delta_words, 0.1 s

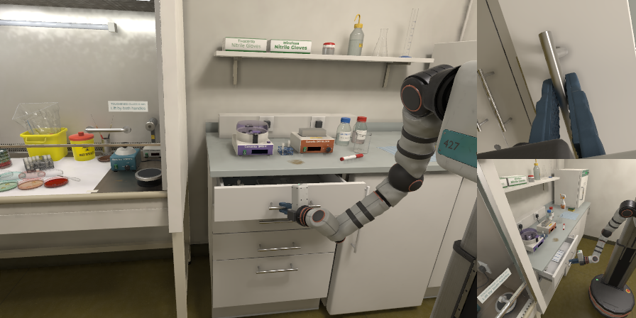R 182 513 908, -45 28 85, -4 -95 30, 12. Camera 1303, 1 33 94, 100 -3 0

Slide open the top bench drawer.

R right 7 down 1 near 51 tipaway 0 close 12
